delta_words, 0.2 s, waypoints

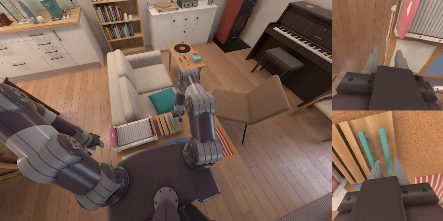R 92 858 447, -1 100 -1, 95 1 30, 30. L -416 712 176, 1 100 0, 95 -1 30, 39. Base. Camera 947, 0 85 52, 100 0 0

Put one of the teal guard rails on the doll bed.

R down 14 away 2 tipaway 0 L right 0 B500500500
